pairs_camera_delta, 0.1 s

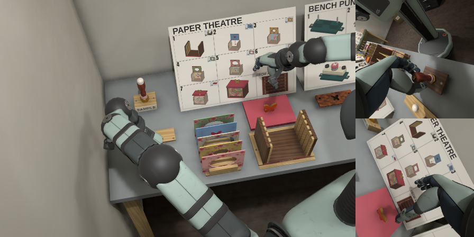R 281 -132 1168, 8 57 82, -51 -68 52, 81, tips 13 -10 103, 18 89 104, 3 90 105, -11 90 102. L -83 109 1102, -8 53 84, -96 -28 8, 28, tips 14 -19 105, 20 -59 106, 5 -59 105, -8 -36 47. Base. Camera 1856, -8 -57 -82

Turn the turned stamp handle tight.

R: position x=+0 y=+0 z=+0 rotation rx=+0.1 ry=+0.0 rz=+0.0 | L: position x=+0 y=+0 z=+0 rotation rx=-2.4 ry=-16.5 rz=-23.0 grip=+10 thumb thumb_x=+0 thumb_y=+5 thumb_z=+0 index index_x=+0 index_y=-6 index_z=+0 middle middle_x=+0 middle_y=-6 middle_z=+0 ring ring_x=+0 ring_y=+1 ring_z=+4 | base forward=+0 left=+0 turn_left=+0.0
